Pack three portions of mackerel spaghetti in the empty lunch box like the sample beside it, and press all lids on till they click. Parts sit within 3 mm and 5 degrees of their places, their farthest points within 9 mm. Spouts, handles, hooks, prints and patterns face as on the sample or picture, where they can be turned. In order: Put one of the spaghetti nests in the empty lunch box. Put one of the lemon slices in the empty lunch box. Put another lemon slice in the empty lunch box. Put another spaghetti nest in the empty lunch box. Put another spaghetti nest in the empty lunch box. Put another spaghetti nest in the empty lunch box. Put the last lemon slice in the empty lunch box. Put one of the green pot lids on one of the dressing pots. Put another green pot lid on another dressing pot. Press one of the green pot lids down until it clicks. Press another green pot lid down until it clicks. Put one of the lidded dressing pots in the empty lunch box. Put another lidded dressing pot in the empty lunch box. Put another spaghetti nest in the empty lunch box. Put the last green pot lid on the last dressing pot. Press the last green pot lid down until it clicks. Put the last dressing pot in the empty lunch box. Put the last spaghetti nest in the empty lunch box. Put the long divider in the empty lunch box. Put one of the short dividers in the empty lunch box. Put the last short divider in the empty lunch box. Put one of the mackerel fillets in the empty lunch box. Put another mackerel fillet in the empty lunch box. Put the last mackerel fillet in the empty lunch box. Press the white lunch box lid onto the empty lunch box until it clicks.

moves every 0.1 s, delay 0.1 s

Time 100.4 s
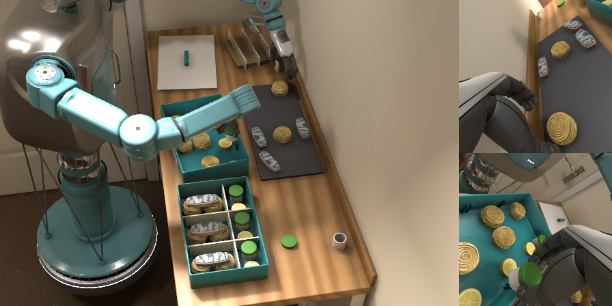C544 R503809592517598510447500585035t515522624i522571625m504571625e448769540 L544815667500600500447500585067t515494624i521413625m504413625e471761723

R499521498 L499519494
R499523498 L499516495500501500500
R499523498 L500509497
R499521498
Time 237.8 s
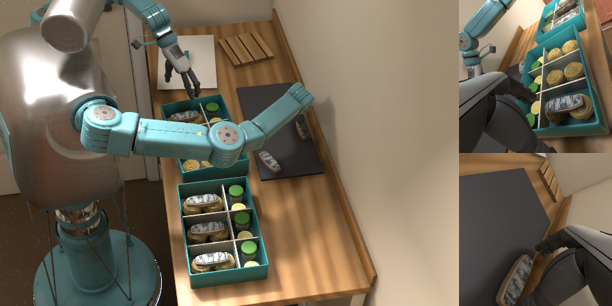C544 R558826618534594506482500598096t515489623i521605624m504605625e499776542 L464809640501600499426501568096t515511623i521397625m504395625e404767714

hold
hold
hold
R500500500
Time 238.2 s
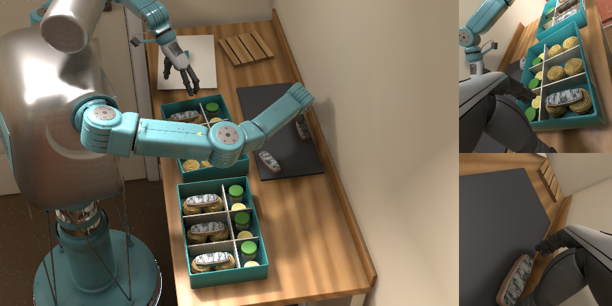C544 R558826618534594506482500598096t515489623i521605624m504605625e499776542 L464809642500600500426501567096t515511623i521397625m504395625e401766715

R500502500
R500505500
R500506500501500501500
R500506500
R500506500500500500500
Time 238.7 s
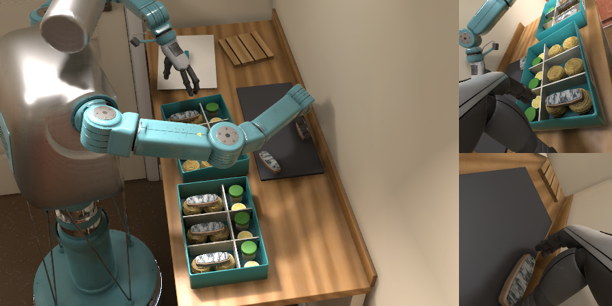C544 R558828618533594506482500598096t515489623i521605624m504605625e499777543 L464809642500600500426500567096t515511623i521397625m504395625e401766715

R500506500
R500506500
R501506500
R501506500
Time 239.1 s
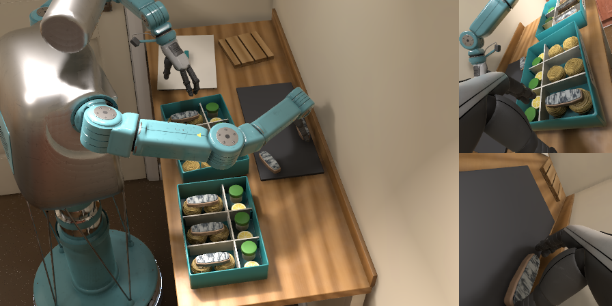C544 R558831618533594506482500598096t515489623i521605624m504605625e499779543 L464809642500600500426500567096t515511623i521397625m504395625e401766715

R500505500
hold
hold
hold
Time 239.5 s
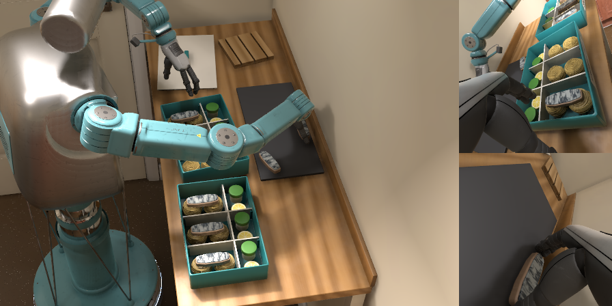C544 R558832618533594506482500598096t515489623i521605624m504605625e498780544 L464809642500600500426500567096t515511623i521397625m504395625e401766715

Rt500509501i500495501m500495500
Ri500490501m500490500
Rt500508501i500488501m500488500
Rt500505500i500496500m500495500
Rt500502500i500501500m500501500
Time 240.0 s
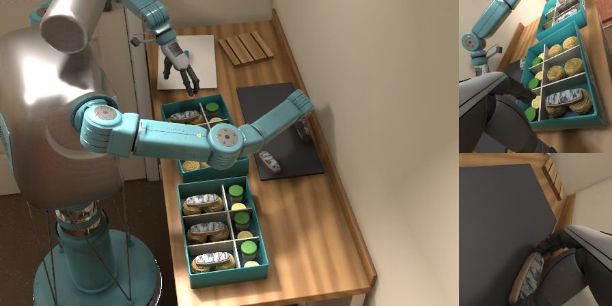C544 R558832618533594506482500598086t515496624i521596625m504596625e498779544 L464809642500600500426500567096t515511623i521397625m504395625e401766715

Rt500507501i500499500m500501500
Rt500510502i500495501m500498500
Rt500511501i500492501m500496500
R497498499t500510501m500495500
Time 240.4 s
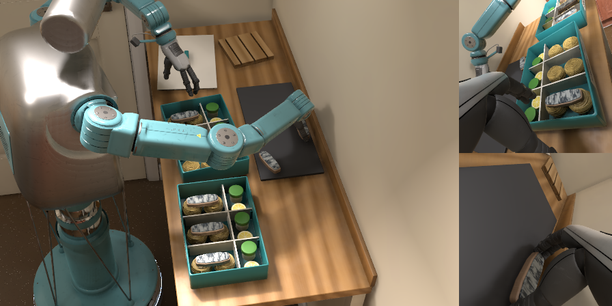C544 R558832618533594506482500598084t515499625i521597625m504598625e498780544 L464809642500600500426500567096t515511623i521397625m504395625e401766715

R492494499i500492501m500495500
R486492498t500509501
R478495497
R476501496t500510501i500493501m500496500
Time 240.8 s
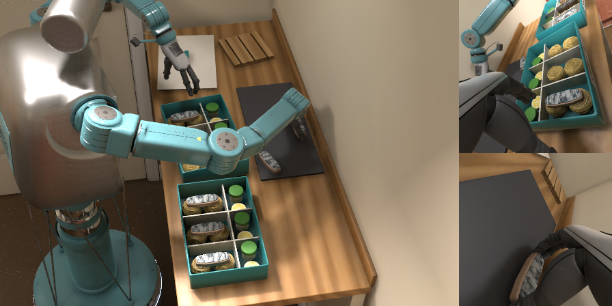C544 R554830618534594506482500598081t515500625i521595626m504596625e499779539 L464809642500600500426500567096t515511623i521397625m504395625e401766715

R482504497
R490505498
Re500498496
R499501500
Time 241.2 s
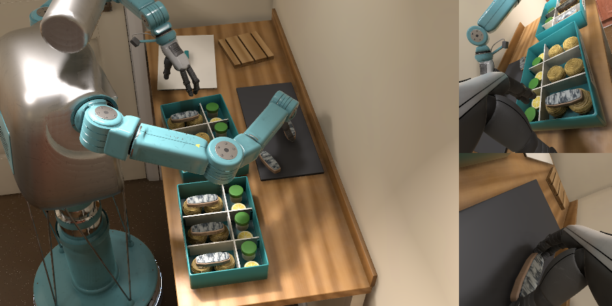C544 R547832616533594506482500598080t515501625i521595626m504595625e498780532 L464809642500600500426500567096t515511623i521397625m504395625e401766715

L500500500
hold
R500500500t500505500i500496500m500498500
R500501500t500501500i500499500m500499500
Rt500499500i500501500m500501500
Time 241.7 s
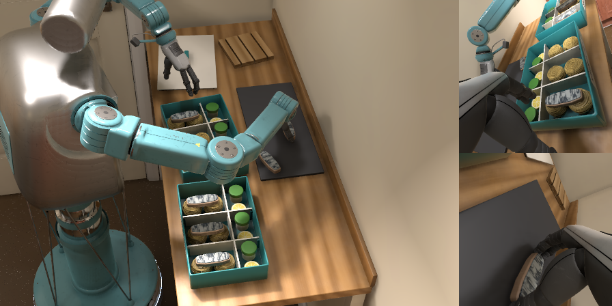C544 R547832616533594506482500598080t515500625i521595626m504595625e498779532 L464809642500600500426500567096t515511623i521397625m504395625e401766715

R500501500t500499500i500502500m500502500
Rt500498500i500502500m500503500
Rt500498500i500503500m500503500
R500498500500502500500t500493500i500506500m500506500
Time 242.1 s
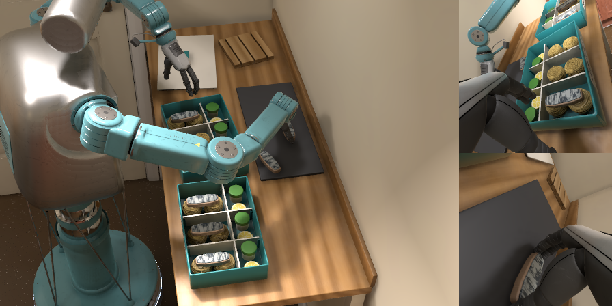C544 R547832616533594506482500598084t515498624i521597625m504597625e498780532 L464809642500600500426500567096t515511623i521397625m504395625e401766715

R500495501500506501500
R501494501500511503500
R501494501500517504500
R501495501500523505500
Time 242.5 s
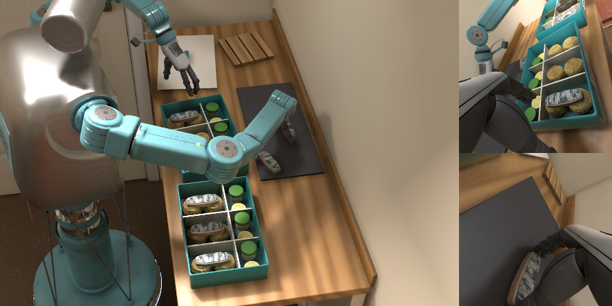C544 R547831616532595503491499600096t515491624i521603625m504603625e498778532 L464809642500600500426500567096t515511623i521397625m504395625e401766715

R501496501501527506500t501499500
R502496502502530507500
R502496502502531507500
R501496501503531506500
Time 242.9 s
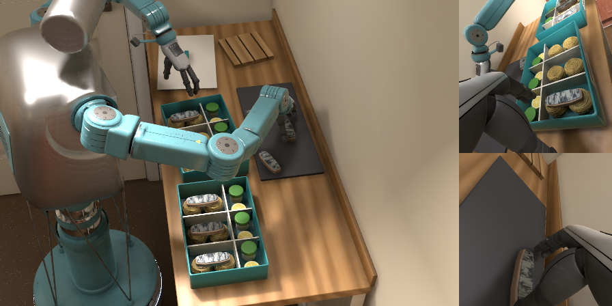C544 R548829617523597494529499596096t515490624i521603625m504603625e499776532 L464809642500600500426500567096t515511623i521397625m504395625e401766715

R501496501504531506500e501497508
R502496500504532506500
R502495500505532505500
R501496501505530504500
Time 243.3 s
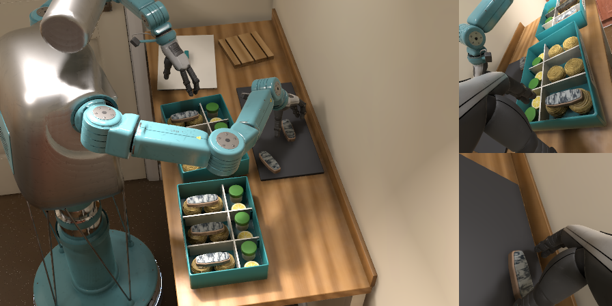C544 R548827617510599491569500573096t516490624i521603625m504603625e499776536 L464809642500600500426500567096t515511623i521397625m504395625e401766715

R501497500505529503500
R501498500505526503500
R501498500505522502500
R500500500504517501500
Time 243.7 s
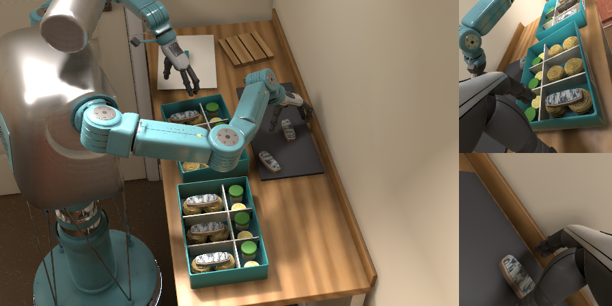C544 R548826617502600496593500538096t516490624i521603625m504603625e499777540 L464809642500600500426500567096t515511623i521397625m504395625e401766715

R500503499503513500500
R500503499502508500500
hold
hold
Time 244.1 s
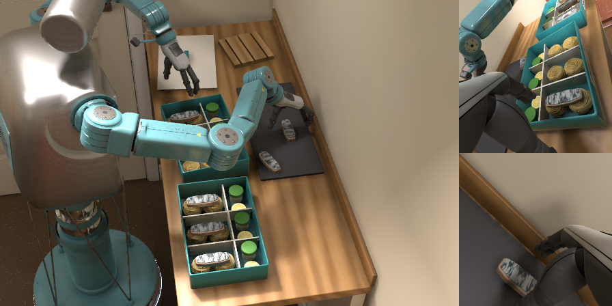C544 R548826617501600501598499518096t516490624i521603625m504603625e499778542 L464809642500600500426500567096t515511623i521397625m504395625e401766715

Rt500504501i500499500m500498500
R500502501t500509501i500494500m500492500e501497501
R500505501t500513500i500490500m500488500
R500506501t499511500m500488500
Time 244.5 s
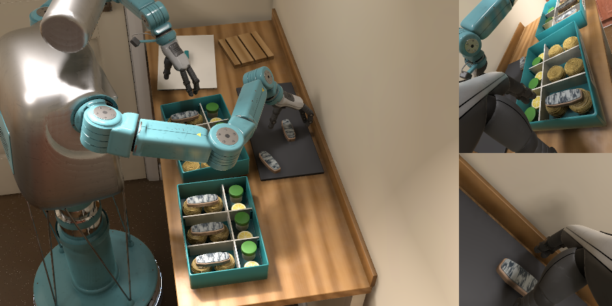C544 R548827617501600501598499518092t516494625i521600626m504601625e499778543 L464809642500600500426500567096t515511623i521397625m504395625e401766715

R500506500t499509499i500491499m500488500
R500506500499500501500t499511500i500490500m500488500
R500506500t500513500i500488500m500488500
R500506501i500488500m500495500
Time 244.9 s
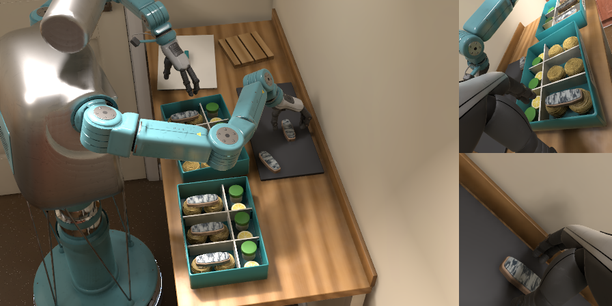C544 R548829617500600500598500518065t515507624i521588625m504586625e499779543 L464809642500600500426500567096t515511623i521397625m504395625e401766715

R500505500t500503500i500496500m500495500
R500506500t500502500i500496500m500497500
R500506500m500498500
Rt500499500i500499500m500499500
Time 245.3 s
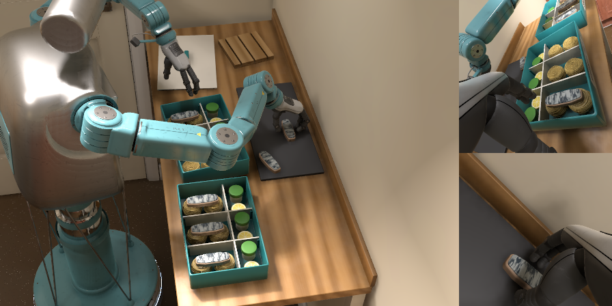C544 R548832617500600500598500518048t515515625i521578626m504578625e498780544 L464809642500600500426500567096t515511623i521397625m504395625e401766715

R500501500t500501500i500499500m500499500
Rt500505499i500496499m500497499
Rt501510499i500493499m500496499
Rt500501500i500498500m500499500
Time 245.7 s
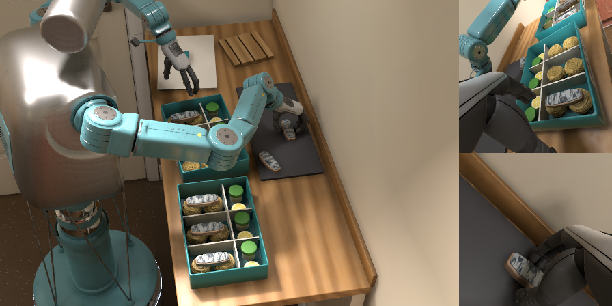C544 R548833617500600500598500518042t515518624i521575625m504575625e498780544 L464809642500600500426500567096t515511623i521397625m504395625e401766715

Rt500504501i500495501m500494501
R500500500m500491501
Rt500504500i500495500m500495500
Rt500506500i500494500m500494500
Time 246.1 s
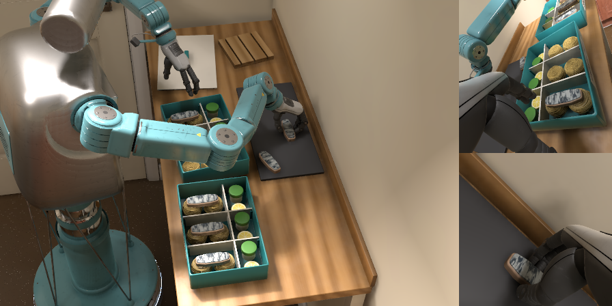C544 R548832617500600500598500518032t515523625i521570626m504568626e498780544 L464809642500600500426500567096t515511623i521397625m504395625e401766715

Rt500504499i500497499m500499499
Rt500507498i500496499m500497499
Rt501511497i500494498m500496498
R500500500t501512497
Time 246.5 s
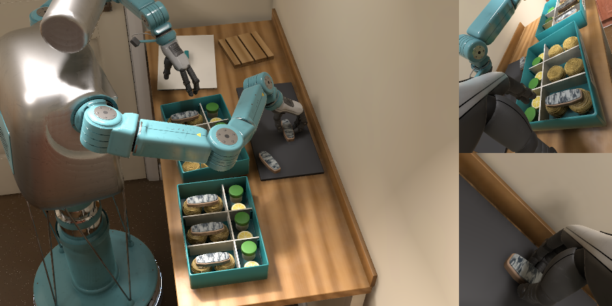C544 R548833617500600500598500518028t515524624i521567625m504567625e498780544 L464809642500600500426500567096t515511623i521397625m504395625e401766715

R499492500
R498481499500499500500t500510498i500494499m500496499
R494471496500495500500
R488467493500491500500
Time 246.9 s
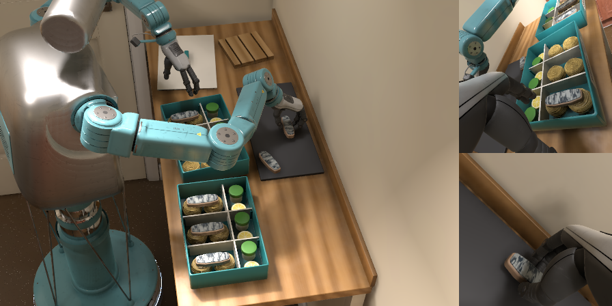C544 R547827617500600500598500519026t515526624i521567625m504567625e499779543 L464809642500600500426500567096t515511623i521397625m504395625e401766715

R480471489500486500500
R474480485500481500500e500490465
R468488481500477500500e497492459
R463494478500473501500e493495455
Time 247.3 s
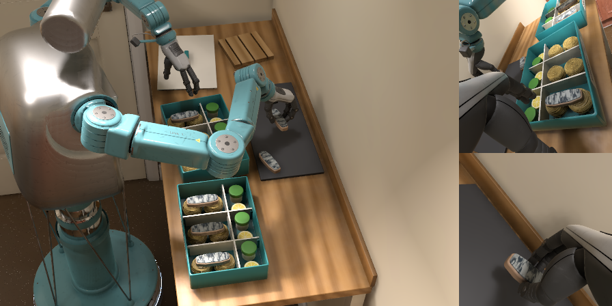C544 R538817612501600500591499542026t515526624i522567625m504567625e499774532 L464809642500600500426501567096t515511623i521397625m504395625e401766715

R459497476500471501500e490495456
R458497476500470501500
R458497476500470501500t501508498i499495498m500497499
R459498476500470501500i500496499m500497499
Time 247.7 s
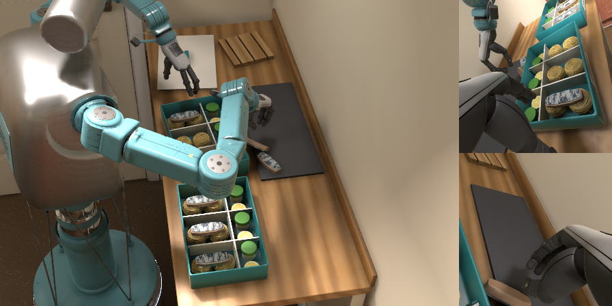C544 R521815602501600500566500575013t516534622i521562624m504564624e495772513 L464809642500600500426501567096t515511623i521397625m504395625e401766715

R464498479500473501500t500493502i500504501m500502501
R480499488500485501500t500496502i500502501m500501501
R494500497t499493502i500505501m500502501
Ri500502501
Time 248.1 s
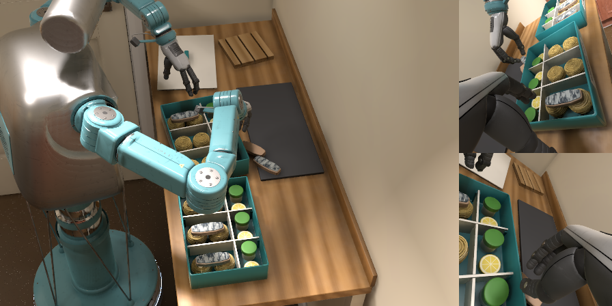C544 R509814594500600500541500591017t516531624i521563625m504564625e490770500 L464809642500600500426501567096t515511623i521397625m504395625e401766715

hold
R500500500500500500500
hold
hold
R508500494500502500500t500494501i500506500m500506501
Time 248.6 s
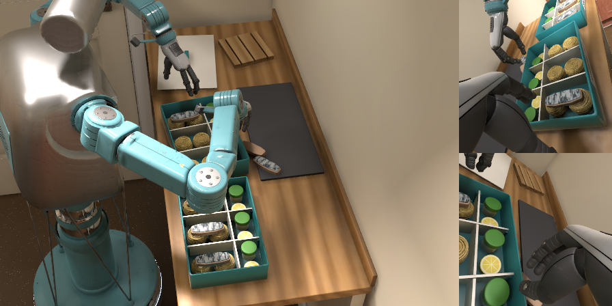C544 R509814595500600500541500591020t515529624i521565626m504564625e490770501 L464809642500600500426500567096t515511623i521397625m504395625e401766715

R516501488501505500500t500489501i500511500m500512501
R525502481501508499500t500489500m500511500
R531504477501510499500
R531508478501510499500
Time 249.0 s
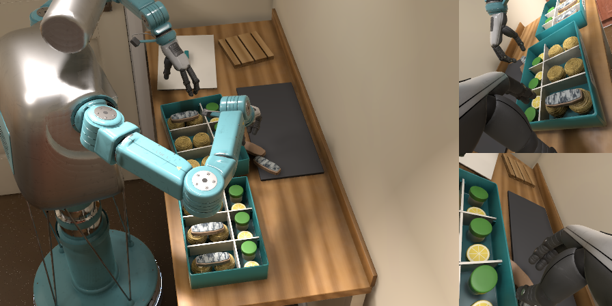C544 R517814589501600501548499588040t515519625i521574626m504575625e488770497 L464809642500600500426500567096t515511623i521397625m504395625e401766715

R527512480501509499500t500499500i500501500
R521517484501507499500
R515521488501505500500
R509521493500503500500
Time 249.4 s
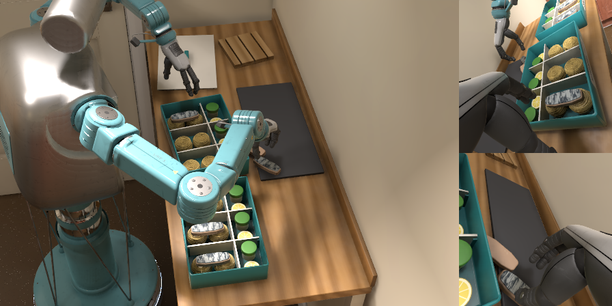C544 R528820581502600503558497581044t515517624i521576626m504576625e485771493 L464809642500600500426500567096t515511623i521397625m504395625e401766715

R505517497
R501510500
hold
R500501500
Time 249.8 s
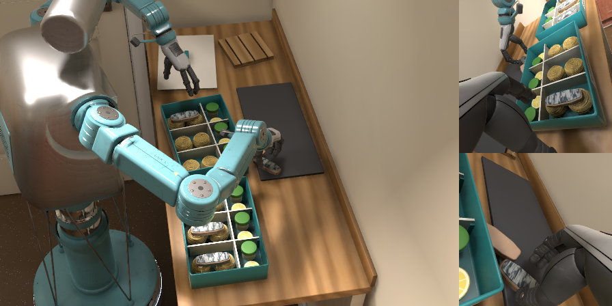C544 R530826580502600502560497580044t515517624i521576626m504576625e484773493 L464809642500600500426500567096t515511623i521397625m504395625e401766715

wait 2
R500502500
R500504500
R500506500
R500506500
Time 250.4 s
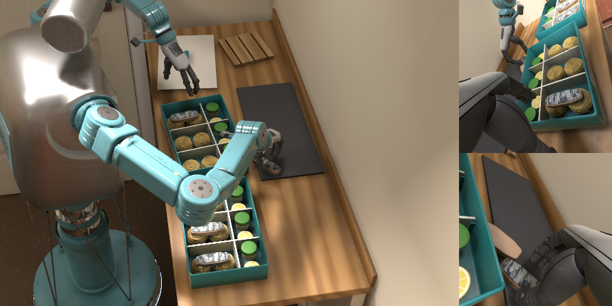C544 R530827580502600502560497580044t515517624i521576626m504576625e484773493 L464809642500600500426500567096t515511623i521397625m504395625e401766715

R500506500
R500505500
R500506500
R500506500
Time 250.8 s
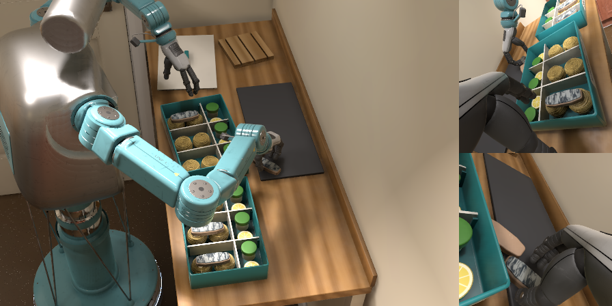C544 R530830580502600502560497580044t515517624i521576626m504576625e484774494 L464809642500600500426500567096t515511623i521397625m504395625e401766715

R499506500
R500505500
R500503500500500499500
hold
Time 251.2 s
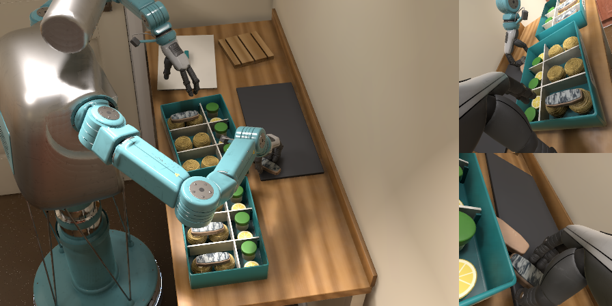C544 R530832580502600503560497580044t515517624i521576626m504576625e484775494 L464809642500600500426500567096t515511623i521397625m504395625e401766715

hold
Rt500504500i500497500m500498500
Rt500509500i500491500m500492500
Rt500503500i500497500m500497500
Rt500506499i500497499
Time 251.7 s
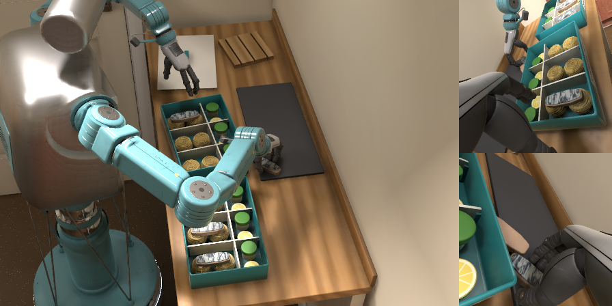C544 R530832580502600502560497580040t515519625i521573626m504574625e484775494 L464809642500600500426500567096t515511623i521397625m504395625e401766715

Rt501510498i500495498m500498499
Rt501512498i500493499m500496499
Ri500494499
hold
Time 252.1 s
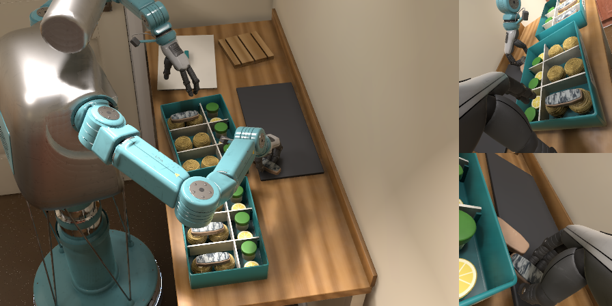C544 R530833580502600502560497580029t515525624i521569625m504570625e484775494 L464809642500600500426500567096t515511623i521397625m504395625e401766715

Rt500508499i499494499m500498500
R500497500m500498500
R500492500
R501484501t501509498i500493498m500496499
R500479501
